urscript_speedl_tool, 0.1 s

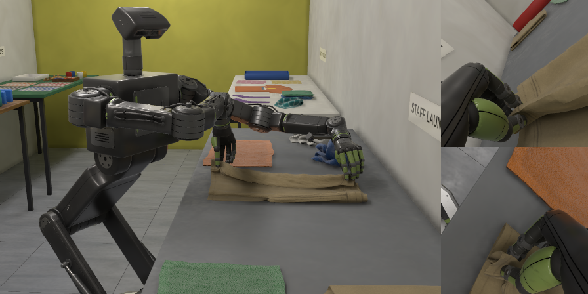R -10 488 1739, -3 93 -36, 14 36 92, 0, tips 16 32 124, 21 47 125, 8 47 126, -13 47 122, -28 49 110. L 400 490 1591, 11 86 -49, 7 49 87, 0, tips 15 -37 125, 21 -55 127, 1 -50 127, -12 -47 122, -27 -49 110. Base. Camera 539, 0 24 97, 100 1 0

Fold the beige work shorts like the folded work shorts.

speedl(in_tool([0.002, 0.027, 0.032, 0.13, 0.01, -0.01]), a=5) # right
rq_move(255) # right
set_thumb([0.000, 0.000, 0.000]) # right
set_index([0.000, 0.000, 0.000]) # right
set_middle([0.000, 0.000, 0.000]) # right
set_ring([0.000, 0.000, 0.000]) # right
set_little([0.000, 0.000, 0.000]) # right
speedl(in_tool([0.002, 0.027, 0.010, 0.15, -0.04, -0.01]), a=5) # left
rq_move(255) # left
set_thumb([0.000, 0.000, 0.000]) # left
set_index([0.000, 0.000, 0.000]) # left
set_middle([0.000, 0.000, 0.000]) # left
set_ring([0.000, 0.000, 0.000]) # left
set_little([0.000, 0.000, 0.000]) # left
set_base([0.000, 0.000, 0.00])
